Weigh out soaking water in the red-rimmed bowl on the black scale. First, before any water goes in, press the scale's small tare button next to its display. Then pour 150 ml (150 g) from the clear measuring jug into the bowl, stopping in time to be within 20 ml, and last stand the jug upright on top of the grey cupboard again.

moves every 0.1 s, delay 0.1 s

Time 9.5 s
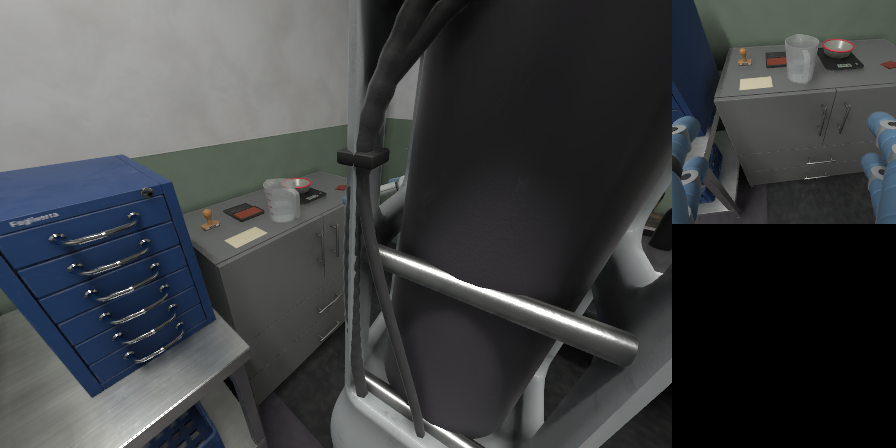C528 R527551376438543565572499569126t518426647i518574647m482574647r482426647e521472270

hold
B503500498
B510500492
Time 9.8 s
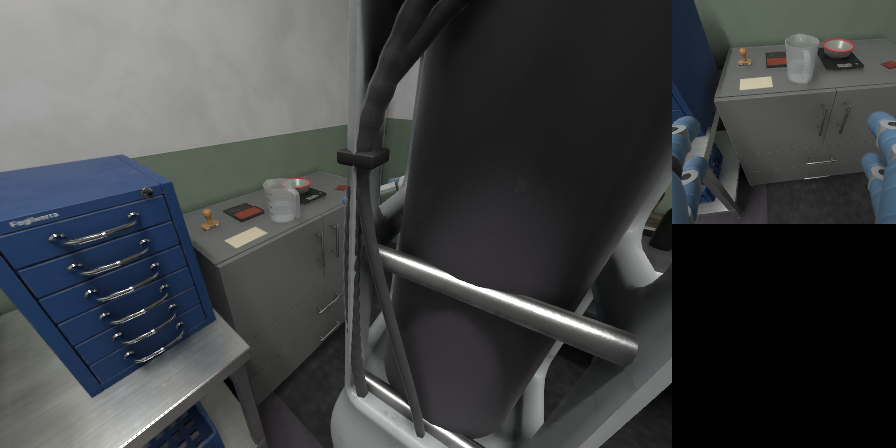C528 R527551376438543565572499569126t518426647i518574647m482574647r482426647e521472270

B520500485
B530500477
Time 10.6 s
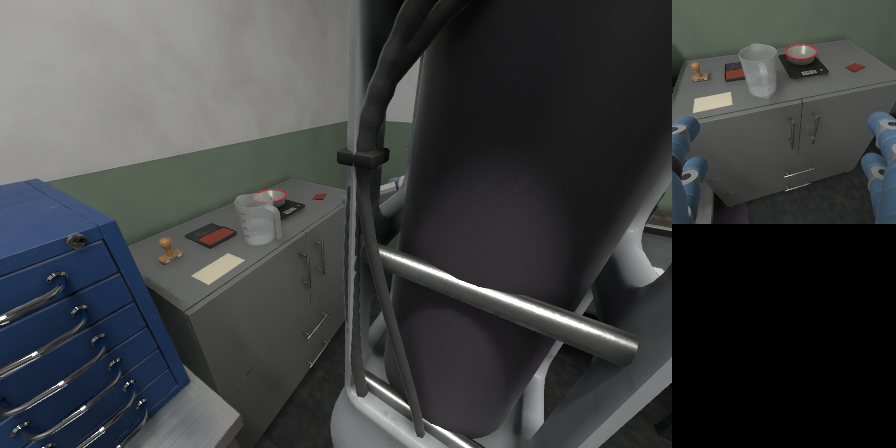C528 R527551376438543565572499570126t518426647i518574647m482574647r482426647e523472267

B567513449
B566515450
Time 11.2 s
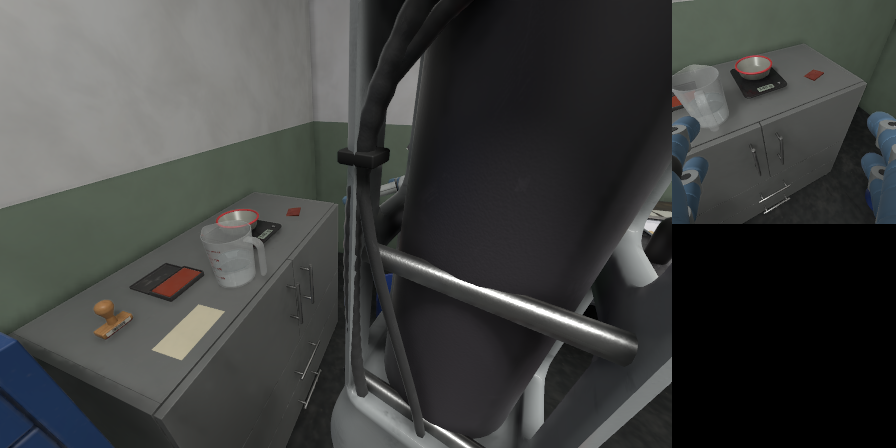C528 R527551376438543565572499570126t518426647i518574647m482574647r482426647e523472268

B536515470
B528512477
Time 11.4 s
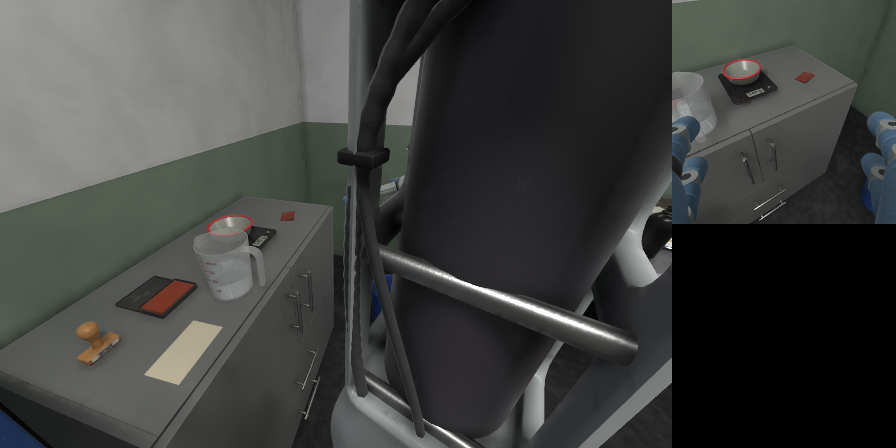C528 R527551376438543565572499569126t518426647i518574647m482574647r482426647e522472268

B519509484
B509505492
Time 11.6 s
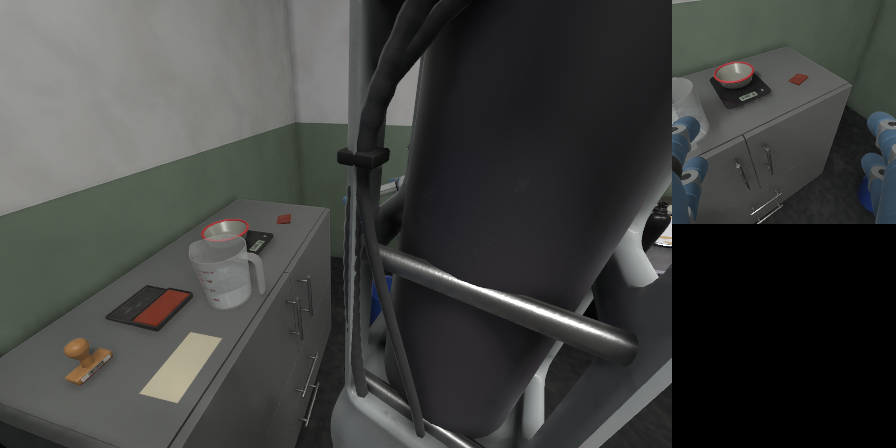C528 R527551376438544565572499569126t518426647i518574647m482574647r482426647e522472269

hold
hold
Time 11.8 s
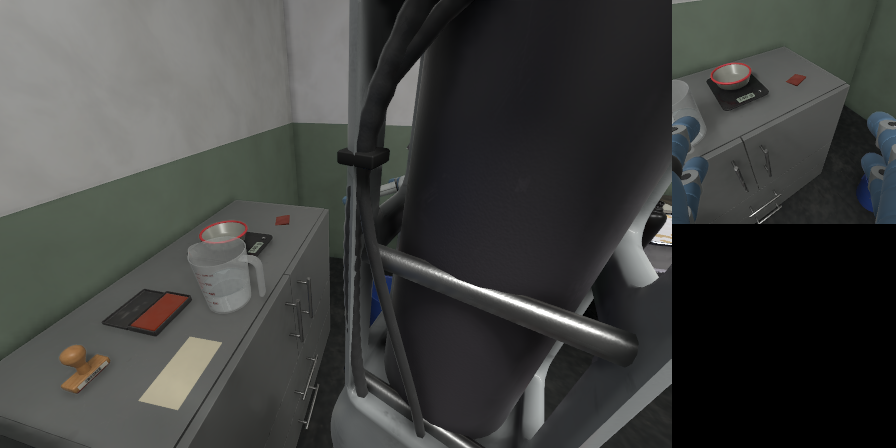C528 R527551376438543565572499569126t518426647i518574647m482574647r482426647e521472270

hold
hold
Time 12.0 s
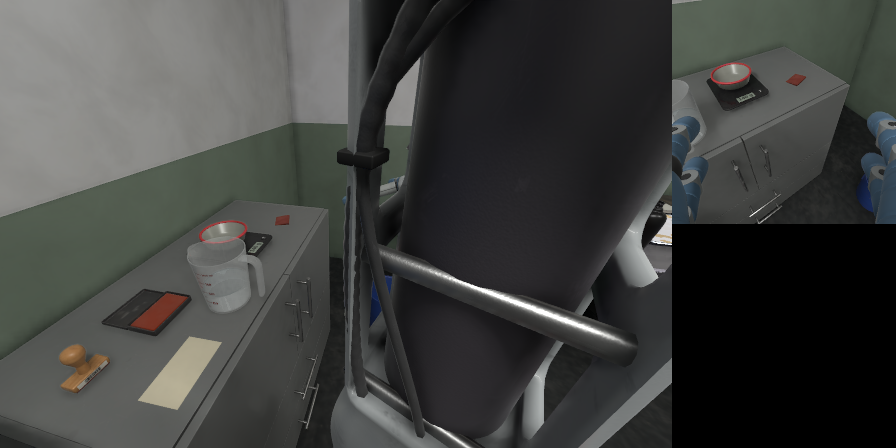C528 R527551376438543565572499569126t518426647i518574647m482574647r482426647e521472270

hold
Rt500508503i500496502m500496502r500504502
Rt500537510i500481507m500481507r500519507
Rt500569507i500458510m500458510r500542510
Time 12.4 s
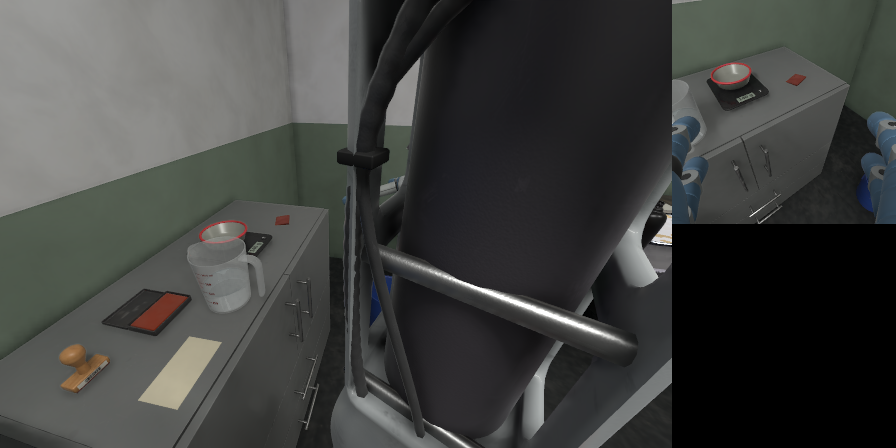C528 R527551376438543565572499569126t518427647i518573647m482573647r482427647e521472270

Rt500592489i500446508m500446508r500554508
Rt500580476i500450502m500450502r500550502
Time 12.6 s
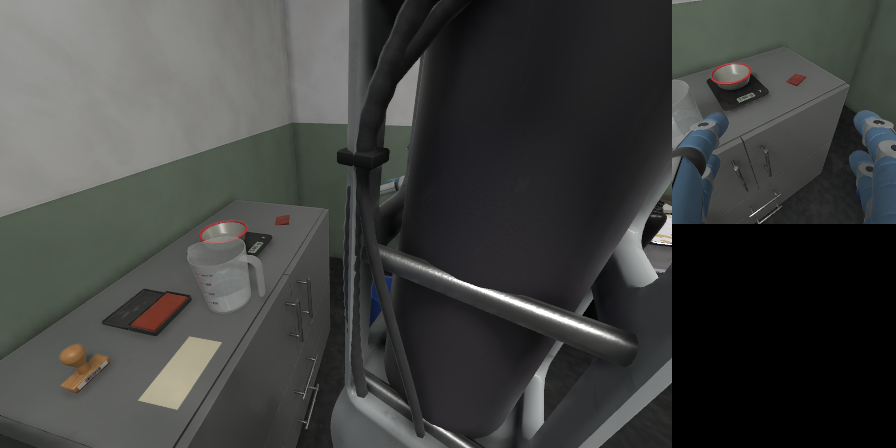C528 R527551376438543565572499569082t518460656i518558653m482558653r482442653e521472270

Rt500547478i500469499m500469499r500531499
Ri500491499m500490499r500510499
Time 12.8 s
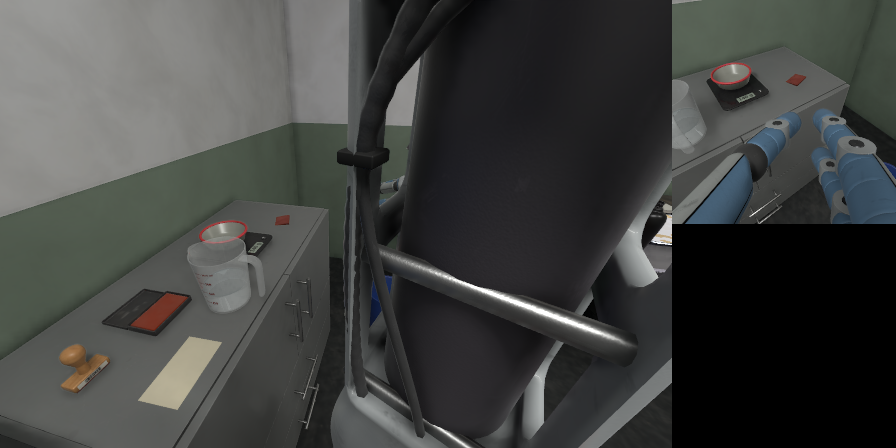C528 R527551376438543565572499569000t518517647i518527658m482525657r482475657e521472270

Rt499516488i500483498m500498499r500502499
Rt495505495i500473489m500495492r500505492
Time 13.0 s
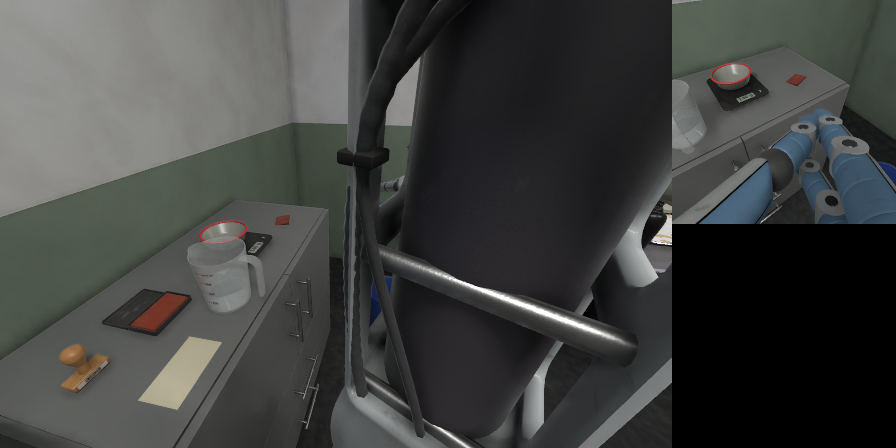C528 R527551376438543565572499569000t518522644i518531658m482512656r482488656e521472270

Rt488490500i500472473m500493475r500507475
Rt484479501i500480457m500499458r500501458
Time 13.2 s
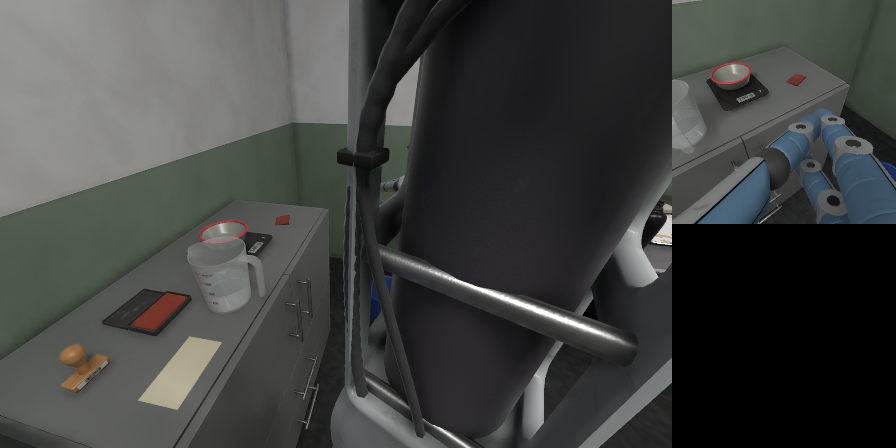C528 R527551376438543565572499569000t517522644i518530657m482510654r482490654e521472270

Rt487480501i500487459m500504463r500496463
Rt494487501i500497473m500505474r500495474
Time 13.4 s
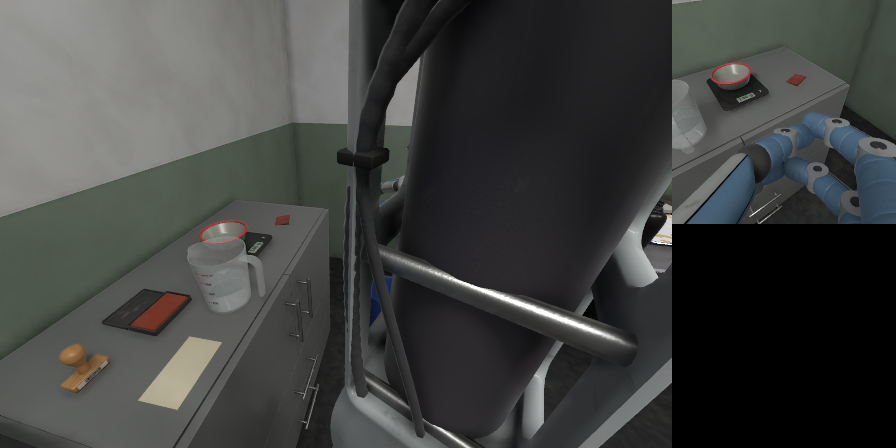C528 R527551376438543565572499569000t507513644i518516641m482506635r482494635e521472270

Rt497494500i500504489m500500488r500500489
Rt498498500i500502495m500502496r500498496
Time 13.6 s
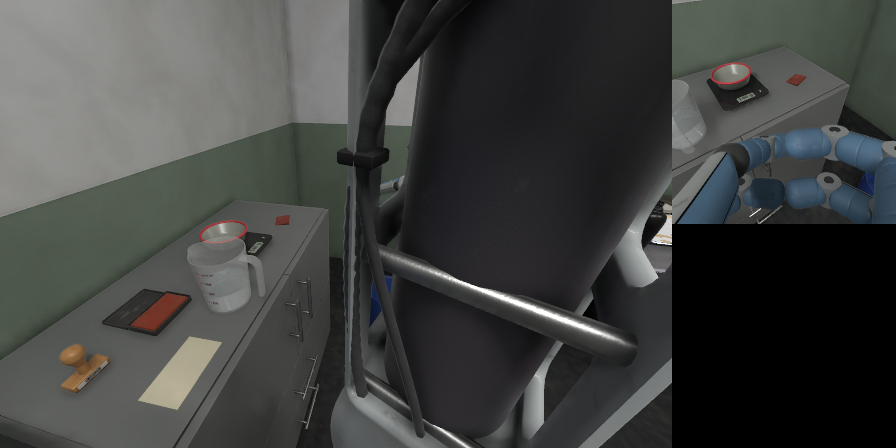C528 R527551376438543565572499569000t502501645i518510615m482509613r482491613e521472270

hold
R498501502499499500500t500498501i500500498r500498499
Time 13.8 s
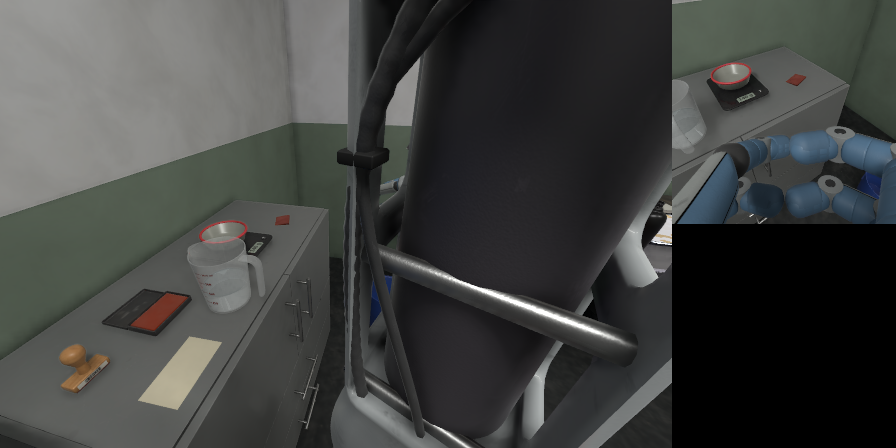C528 R527551376438543565572499569000t500499646i518512611m482509609r482491609e521472270

R495503505498499499500t500500501
R488507510496497499500t500501501
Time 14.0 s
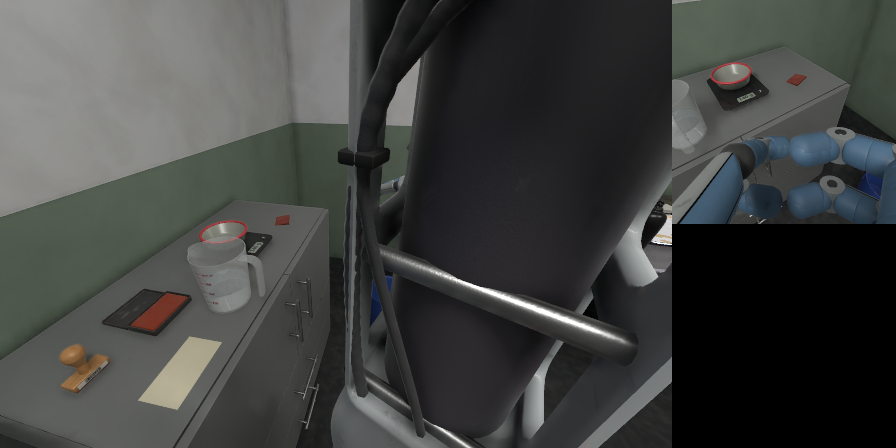C528 R527551376437544565572499570000t500498646i518512610m482510609r482490609e521472270

R481511516493495498500t500501501i500499499
R474515524491494496500t500502500
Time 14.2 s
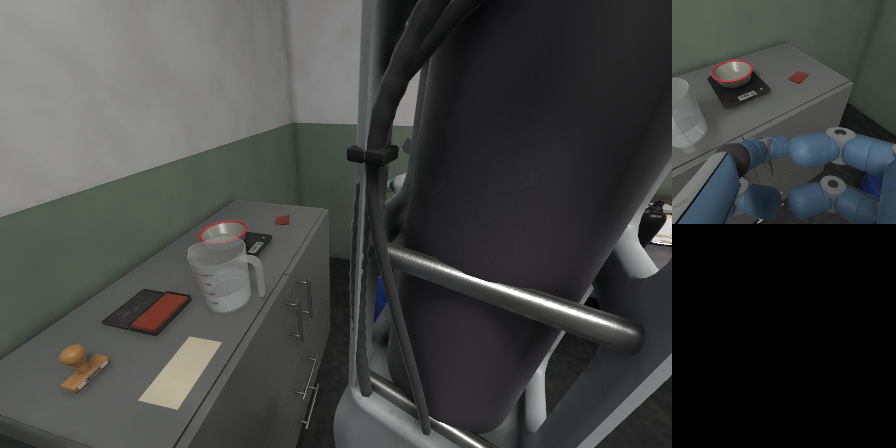C528 R525552378437546562570501571000t500499647i518512609m482511609r482489608e522472271

R467516529490493495500t500501500
R463517532489493494500
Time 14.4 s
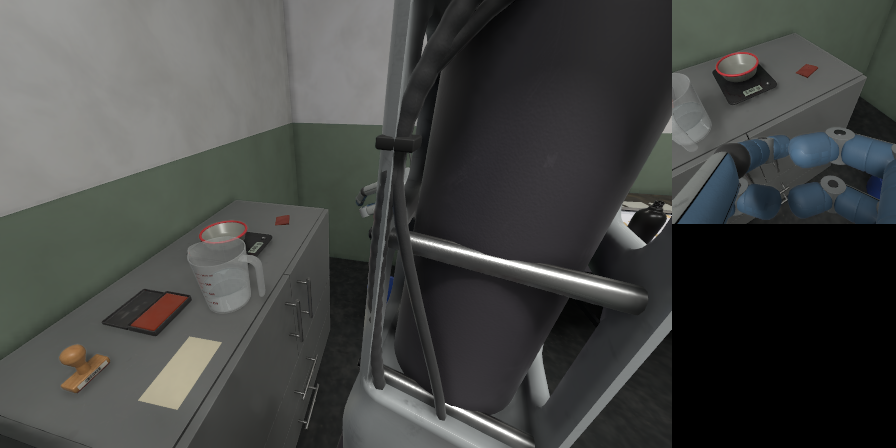C528 R519555383435552556567503574000t500499647i518512609m482511609r482489608e525472276

R461517533490493493500
R460516532492493493500
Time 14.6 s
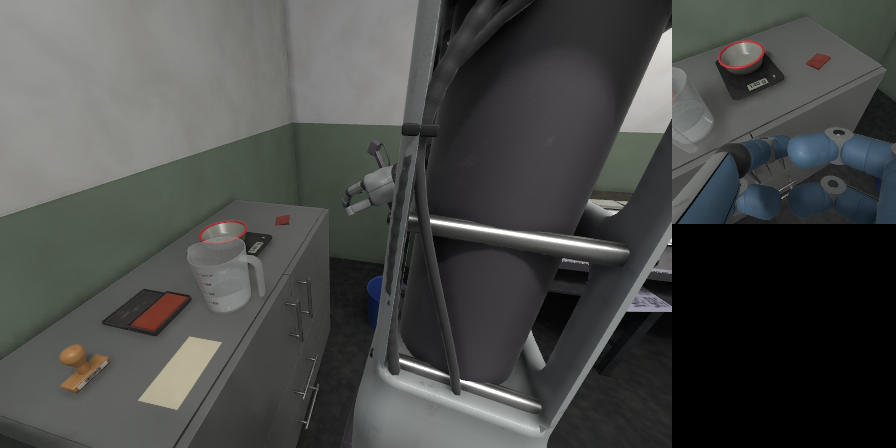C528 R511559389435559548563507577000t500500647i518511609m482511609r482489608e527472283

R460517532493493493500
R460517531494494493500
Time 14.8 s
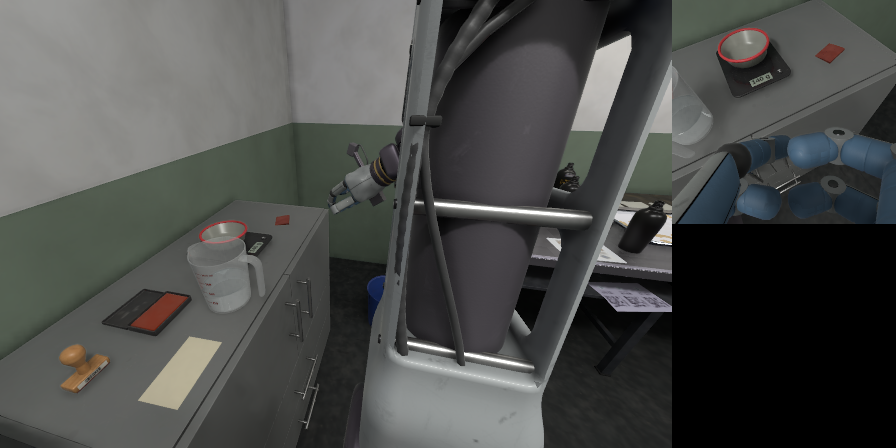C528 R502563396436566540559509580000t500500647i518511609m482511609r482489608e527473291

R459518531495494492500
R460520529496494492500
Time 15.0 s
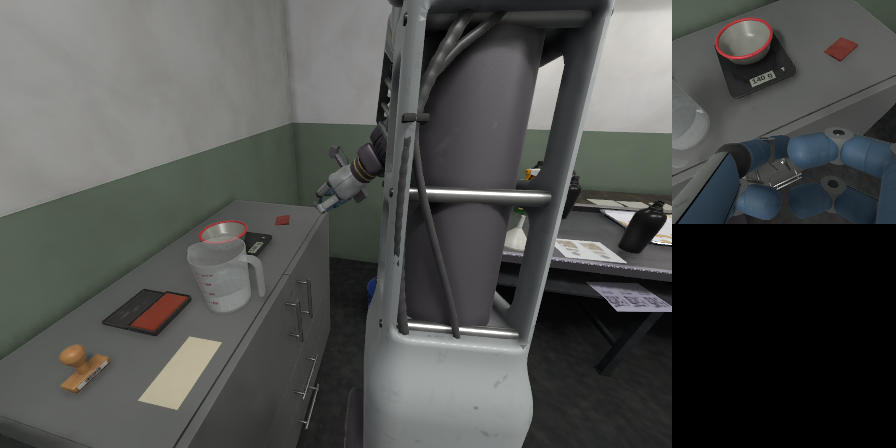C528 R494567403438571534556510582000t500500647i518511609m482511609r482489608e526475300

R460522528497495493500
R460524527499496493500
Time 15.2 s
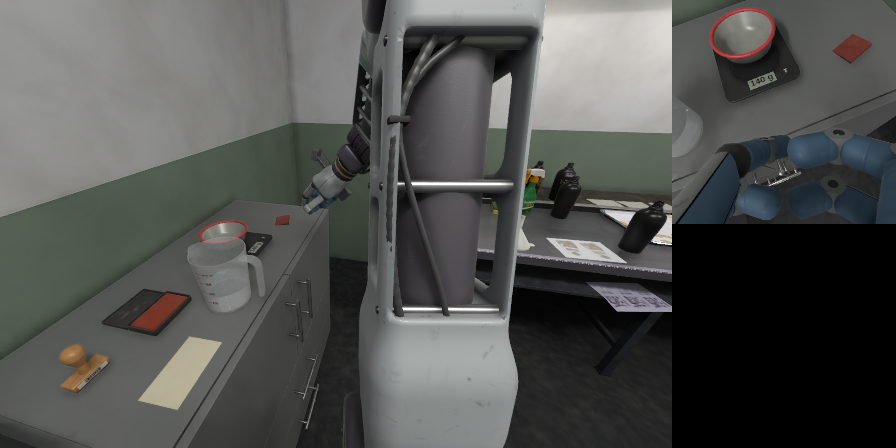C528 R485572409441576528552509585000t500500647i518511609m482511609r482489608e523477308

R460526526500495493500
R461528524500495494500
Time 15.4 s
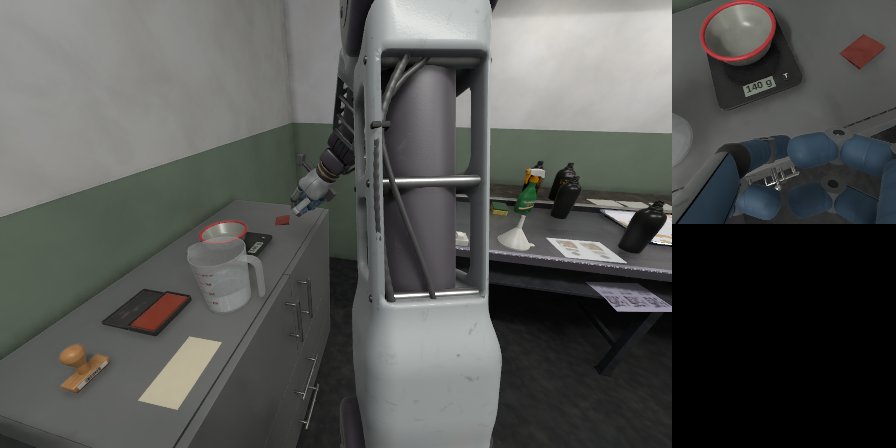C528 R476577414445579525550507586000t500500647i518511609m482511609r482489608e520481316

R463529522501496495500
R467528519502497495500
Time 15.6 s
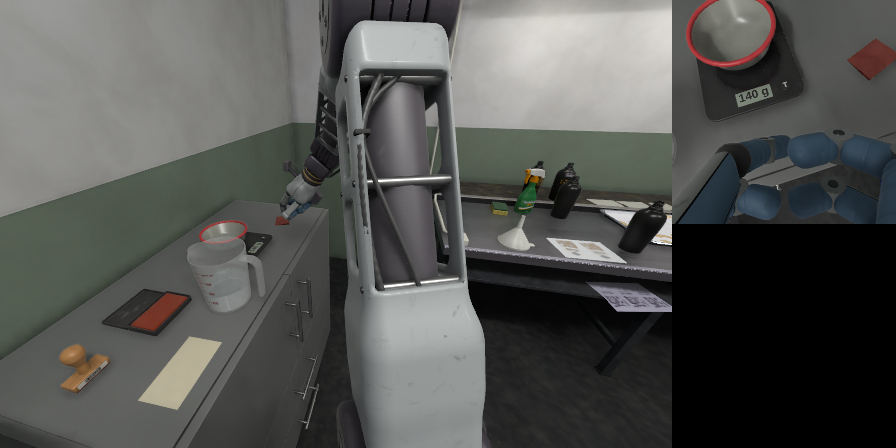C528 R468583420448582523547505588000t500500647i518511609m482511609r482489608e515485324

R472525516502497496500
R480518511501498498500
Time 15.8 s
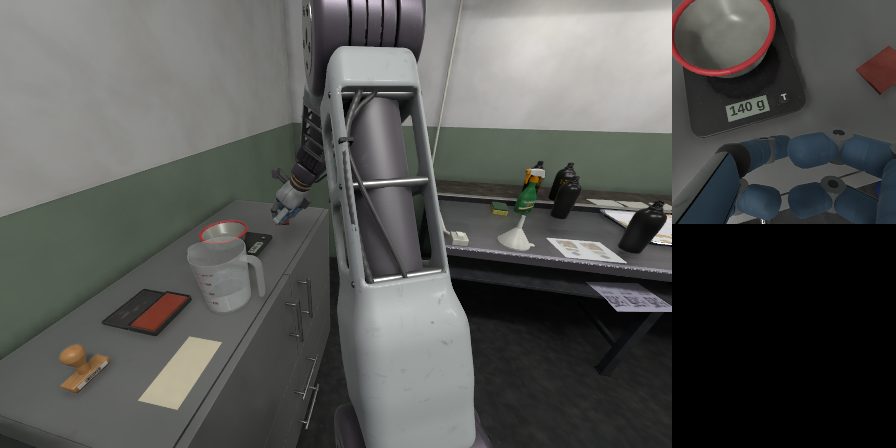C528 R460590424450584523545502589000t500500647i518511609m482511609r482489608e511489330

R488512507501499499500
R494506503
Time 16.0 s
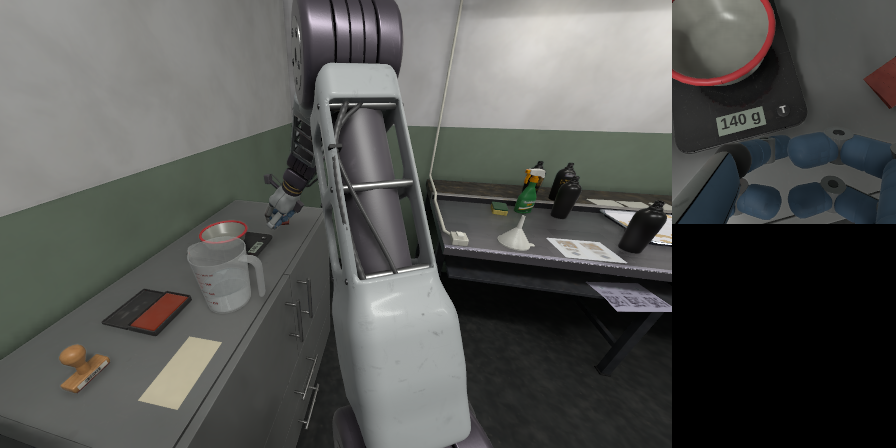C528 R455594426452585522543501590000t500500647i518511609m482511609r482489608e508492334

R497503501
hold
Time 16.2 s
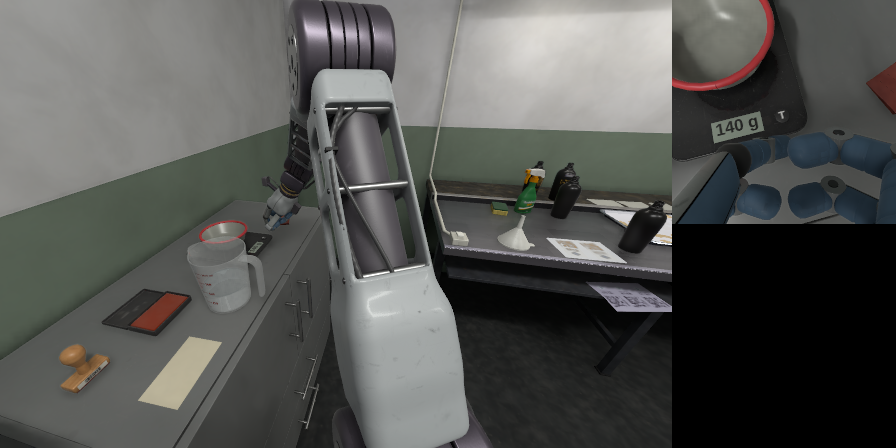C528 R454596427452585523543500590000t500500647i518511609m482511609r482489608e507493335

hold
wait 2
R498502501
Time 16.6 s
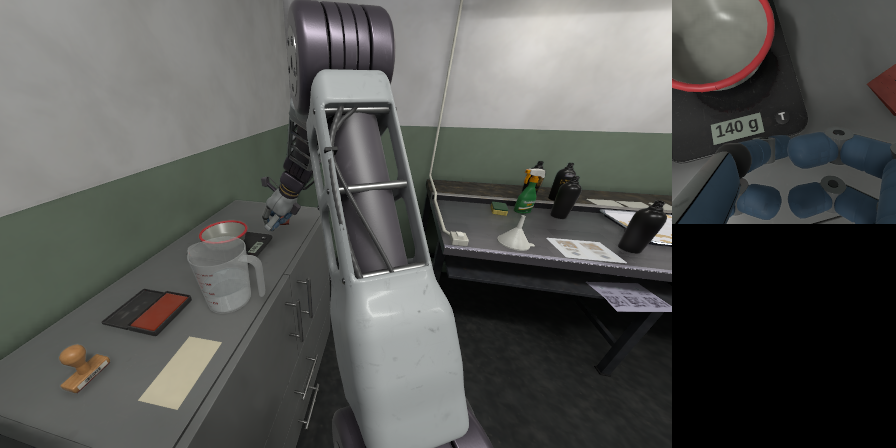C528 R454596427452585523543500590000t500500647i518511609m482511609r482489608e506493335

R494504503
R488509505
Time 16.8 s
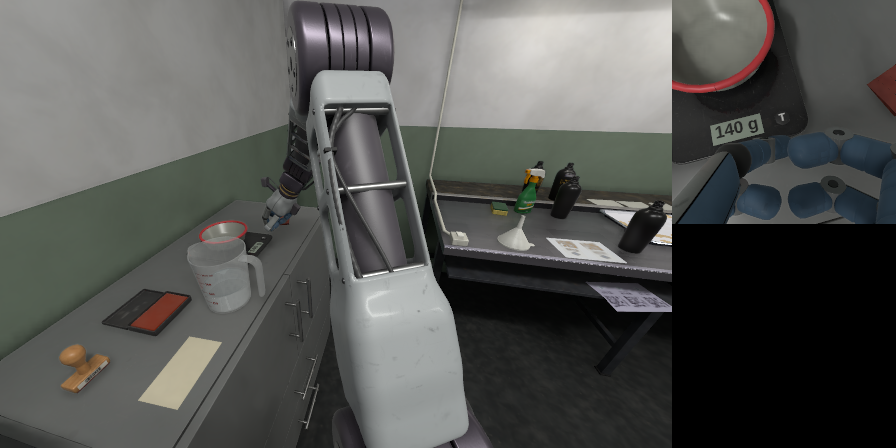C528 R453596428452585523543500590000t500500647i518511609m482511609r482489608e506493336

R484513507
R483517507
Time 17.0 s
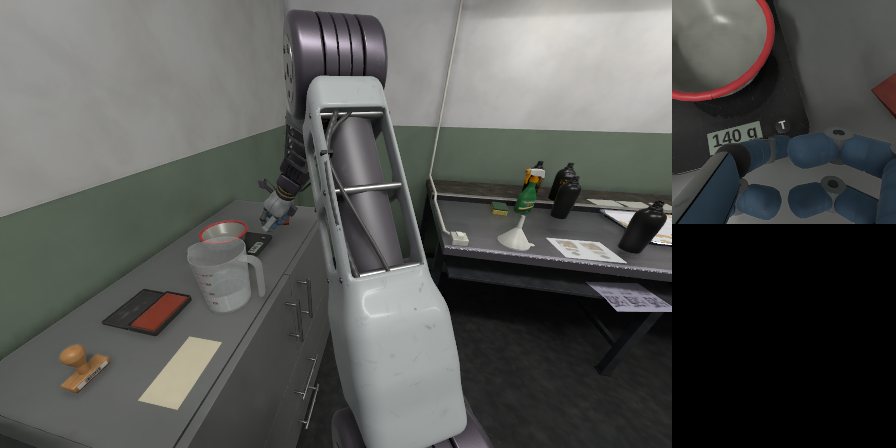C528 R450598429452585523543500590000t500500647i518511609m482511609r482489608e505494337

R486518505
R491516503
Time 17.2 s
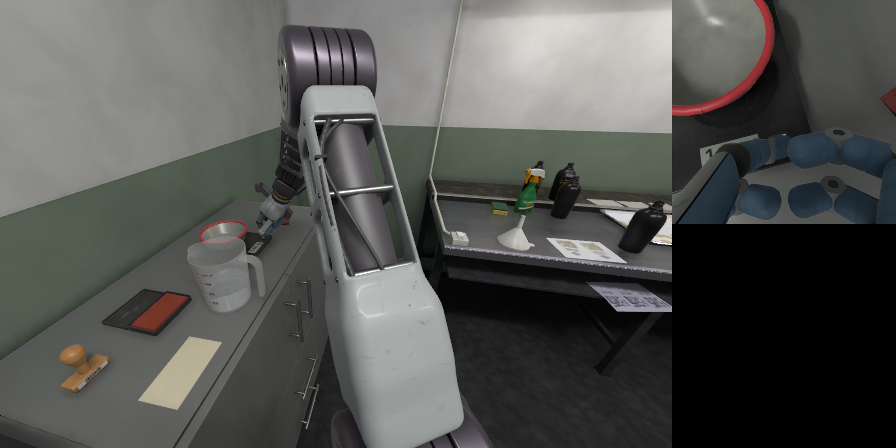C528 R446602430452585523543500590000t500500647i518511609m482511609r482489608e503497340

R496513502
R499510501
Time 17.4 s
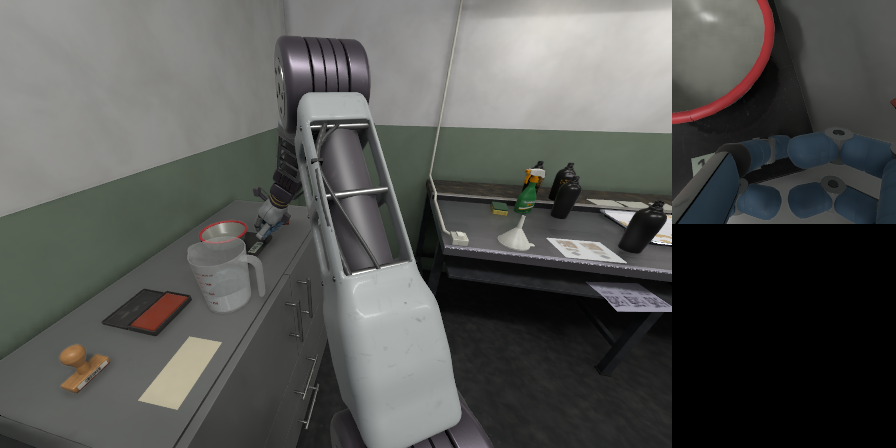C528 R445606431452585523543500590000t500500647i518511609m482511609r482489608e501499342

R500508500
hold
